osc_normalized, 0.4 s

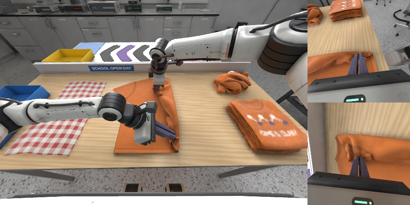R 607 -21 34, 35 1 -94, -94 -1 -35, 4. L 322 -73 29, 0 -70 -71, -100 -1 0, 5. Base. Head 0 49. Camera 148 0 427, 66 0 -75, 0 -100 0

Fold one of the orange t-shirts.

[-0.018, 0.076, -0.018, -0.013, 0.000, -0.002, 0.93, -0.043, 0.059, -0.012, 0.000, 0.000, 0.000, 0.92, 0.000, 0.000, 0.000, 0.000, 0.000]
